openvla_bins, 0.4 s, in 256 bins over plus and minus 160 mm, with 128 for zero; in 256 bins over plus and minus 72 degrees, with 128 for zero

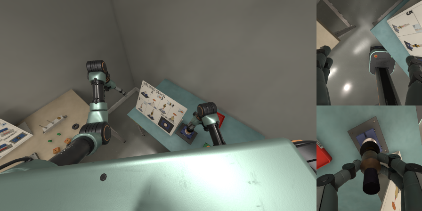R 243 139 731, 0 51 86, -88 41 -24, 26, tips 0 -21 145, 12 21 146, -12 22 146. L -300 -66 721, 0 51 86, 99 -10 6, 126, tips 0 75 145, 12 -74 147, -12 -74 147. Base. Camera 901, 0 -50 -86

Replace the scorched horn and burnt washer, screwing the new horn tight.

127 128 128 128 84 53 21 128 128 128 128 128 128 128 128 128 128 128 128 128 128 128 255 128 128 128 128 128 128 128 128 128 128 128 128
